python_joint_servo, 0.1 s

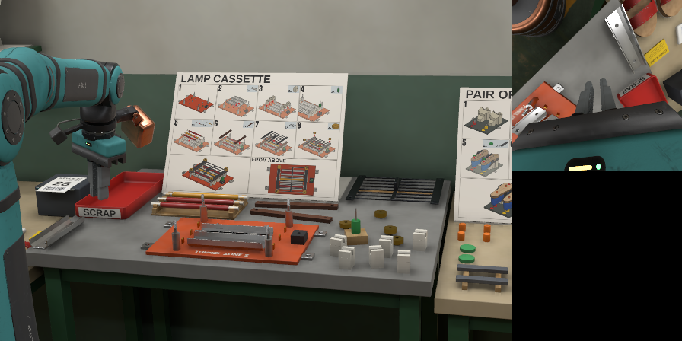R joints -28 -7 108 7 74 33, 530 274 104, 2 14 -99, 13 98 14, 14. Camera -598 -880 598, 79 54 -28, 55 -83 -4
arm.servo_j([-0.482, -0.118, 1.878, 0.117, 1.296, 0.584])
arm.gripper.move(0.014)

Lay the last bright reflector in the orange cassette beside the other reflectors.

arm.servo_j([-0.595, -0.064, 1.862, 0.143, 1.277, 0.407])
